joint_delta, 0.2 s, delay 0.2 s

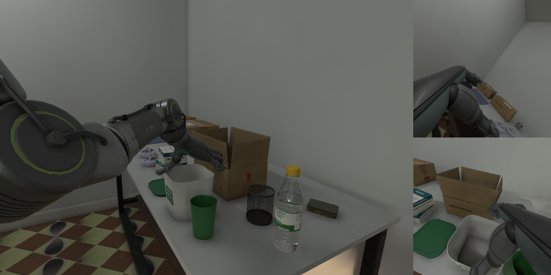R joints 0 32 97 16 -56 61, 590 -491 140, 28 30 -91, 71 -71 -1, 114, tips 18 -38 129, 25 149 130, 5 150 131, -15 150 127, -36 146 103. L joints 3 28 86 127 -22 -28, 663 363 291, 55 -82 -17, -82 -50 -29, 114, tips 18 13 147, 25 -124 148, 5 -124 149, -15 -125 145, -33 -123 122. Torso joints 908. Camera -63 -742 407, 94 27 -22, 28 -96 2

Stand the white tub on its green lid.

R499490482491517494500t500500500i500500500m500499500r500500500l500500500 L500500500501500499500
